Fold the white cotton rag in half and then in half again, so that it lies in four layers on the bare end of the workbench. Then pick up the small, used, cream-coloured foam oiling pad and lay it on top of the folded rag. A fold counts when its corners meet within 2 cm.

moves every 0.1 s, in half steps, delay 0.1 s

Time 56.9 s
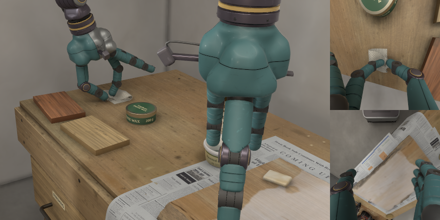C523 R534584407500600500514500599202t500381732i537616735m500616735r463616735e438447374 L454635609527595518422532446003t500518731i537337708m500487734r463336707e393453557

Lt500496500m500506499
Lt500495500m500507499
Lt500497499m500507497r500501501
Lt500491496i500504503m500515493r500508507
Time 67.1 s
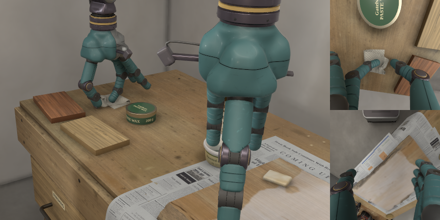C523 R534584407500600500514500599202t500381732i537616735m500616735r463616735e438447374 L454636597500600500434500425033t500532732i537341712m500471734r463336707e417455546

Lt500495500i500494495
Lt500495500m500504501
Lt500495500m500503501
Lt500495500m500504501
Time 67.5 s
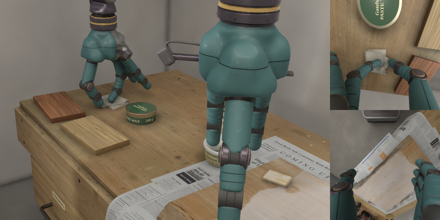C523 R534584407500600500514500599202t500381732i537616735m500616735r463616735e438447374 L454636597500600500434500425021t500525732i537338709m500476734r463336707e417455546

Lt500495500m500504500
Lt500495500m500504500
Lt500495500m500504500
Lt500495500m500504501
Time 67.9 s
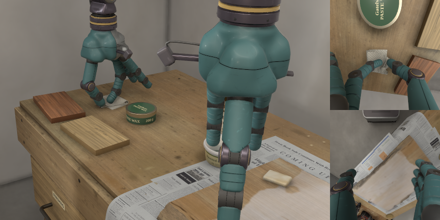C523 R534584407500600500514500599202t500381732i537616735m500616735r463616735e438447374 L454636597500600500434500425012t500520732i537337708m500480734r463336707e417455546

L496502499t500495500m500503501
Lt500495500m500503501
Lt500495500m500504500
Lt500495500m500504501
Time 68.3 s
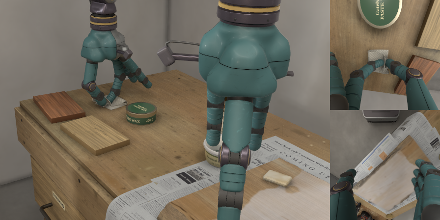C523 R534584407500600500514500599202t500381732i537616735m500616735r463616735e438447374 L454636597500600500434500425002t500515732i537337708m500484734r463336707e417455547

Lt500495500m500499501
L496504496t500498499m500501500
L496504496t500492496i500501501m500510496r500504504
Lt500488494i500506505m500518493r500510508
Lt500485493i500511509m500523490r500510508
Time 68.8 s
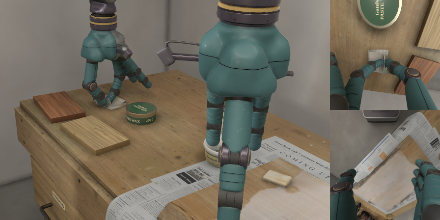C523 R534584407500600500514500599202t500381732i537616735m500616735r463616735e438447374 L454636597500600500434500425000t500512732i537338708m500485734r463337707e417455547

Li500511509r500510508
Li500510508m500522491r500510507
Li500510507r500511507
Lr500511507
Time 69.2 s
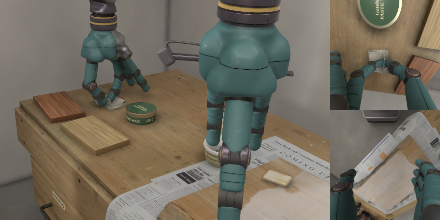C523 R534584407500600500514500599202t500381732i537616735m500616735r463616735e438447374 L454636597500600500434500425000t500512732i537349718m500485734r463350718e417455547

Li500504503r500511507
Li500506504r500511506
Li500505503r500511506
Li500502501r500510505
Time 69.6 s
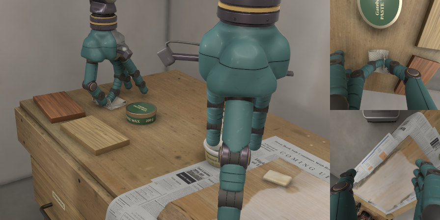C523 R534584407500600500514500599202t500381732i537616735m500616735r463616735e438447374 L454636597500600500434500425000t500512732i537358724m500485734r463364727e417455547

L499494499500500500500i500501500r500508504
L499490499i500503501
L500484500499500501500i500504502
L503476500i500506503
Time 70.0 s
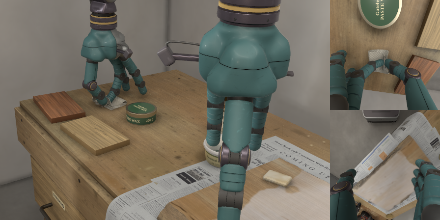C523 R534584407500600500514500599202t500381732i537616735m500616735r463616735e438447374 L454635597499600500434499425000t500512732i537364727m500485734r463375732e417455546

L506472500i500506503
L504482499i500506503
Li500505502
Li500504502
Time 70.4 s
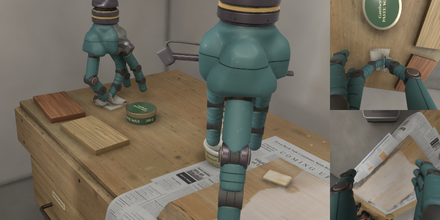C523 R534584407500600500514500599202t500381732i537616735m500616735r463616735e438447374 L455631598499600499434499425000t500512732i537370730m500485734r463375732e416453545

Li500504501
Li500504501
hold
L493494496
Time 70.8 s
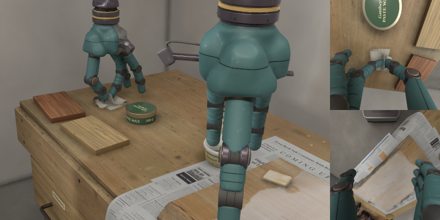C523 R534584407500600500514500599202t500381732i537616735m500616735r463616735e438447374 L455632598499600499434499425000t500512732i537376732m500485734r463375732e416453545

L486494491
L485496493t500490495i500495498m500517493r500496498
Lt500507498i500478489m500500497r500480489
Lt500524500i500472484m500482500r500472484
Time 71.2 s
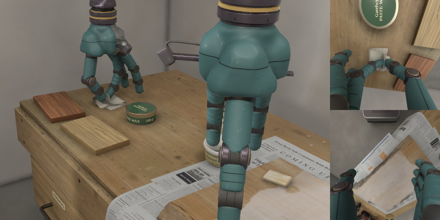C523 R534584407500600500514500599202t500381732i537616735m500616735r463616735e438447374 L453632597499600499434499425000t500512732i537373731m500485734r463373731e416452545

Lt500527500i500470480m500477501r500477486
Lt500522501i500480485m500479502r500480485
Li500488490m500490501r500487489
Lm500497500
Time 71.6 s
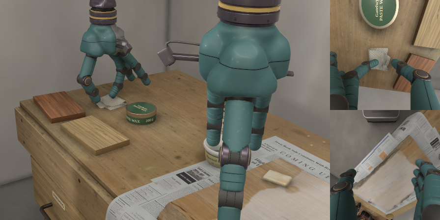C523 R534584407500600500514500599202t500381732i537616735m500616735r463616735e438447374 L453632597499600499434499425046t500538732i537339710m500464734r463342712e415452545

Lt500501500
hold
L497494497
L497492497
L499492499
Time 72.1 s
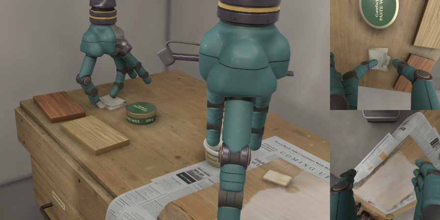C523 R534584407500600500514500599202t500381732i537616735m500616735r463616735e438447374 L453631597499600499434499425050t500540732i537336707m500462734r463336707e415452545

L499492499
L499492499
L497490497
hold
